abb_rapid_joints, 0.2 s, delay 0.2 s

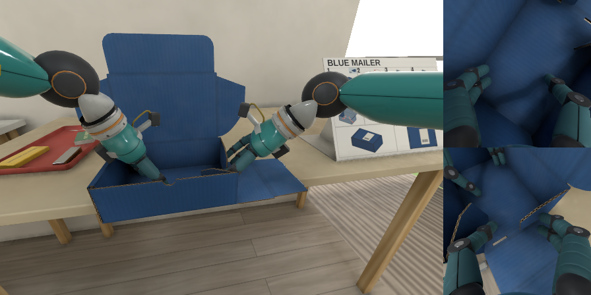R joints 52 51 -49 95 77 -45 70, 541 -97 842, 35 61 -71, 87 -49 1, 68, tips 0 -42 145, 12 44 146, -12 42 146. L joints 84 45 -88 86 -100 45 -85, 551 62 822, 26 -32 -91, -84 -54 -5, 91, tips 0 54 146, 12 -54 147, -12 -53 147. Torso joints 476. Base. Head -11 26. Camera 196 -18 1061, 88 -17 -44, -19 -98 0
T_ROB_R: MoveAbsJ [51.6,50.5,-49.4,94.5,76.7,-44.6,70.2], vmax, fine, tool0;
T_ROB_R: g_MoveTo 67.9;
T_ROB_R: Set_thumb [0.0,-42.0,145.5];
T_ROB_R: Set_index [11.5,43.5,146.4];
T_ROB_R: Set_middle [-11.5,42.4,146.2];
T_ROB_L: MoveAbsJ [84.2,44.6,-88.0,86.3,-100.0,45.3,-84.6], vmax, fine, tool0;
T_ROB_L: g_MoveTo 90.8;
T_ROB_L: Set_thumb [0.0,54.5,145.8];
T_ROB_L: Set_index [11.5,-54.0,146.5];
T_ROB_L: Set_middle [-11.5,-52.9,147.1];
Set_torso [476.2];
Set_base [0.0,0.0,0.0];
Set_head [-11.0,26.0];

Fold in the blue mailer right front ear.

T_ROB_R: MoveAbsJ [53.6,54.6,-48.5,99.3,78.4,-46.5,73.6], vmax, fine, tool0;
T_ROB_R: g_MoveTo 69.4;
T_ROB_R: Set_thumb [0.0,-43.7,145.5];
T_ROB_R: Set_index [11.5,43.1,146.4];
T_ROB_R: Set_middle [-11.5,42.8,146.3];
T_ROB_L: MoveAbsJ [83.0,43.6,-88.2,84.1,-98.9,44.5,-86.5], vmax, fine, tool0;
T_ROB_L: g_MoveTo 96.4;
T_ROB_L: Set_thumb [0.0,56.0,145.5];
T_ROB_L: Set_index [11.5,-53.9,146.6];
T_ROB_L: Set_middle [-11.5,-59.4,147.5];
Set_torso [474.4];
Set_base [0.1,0.0,0.0];
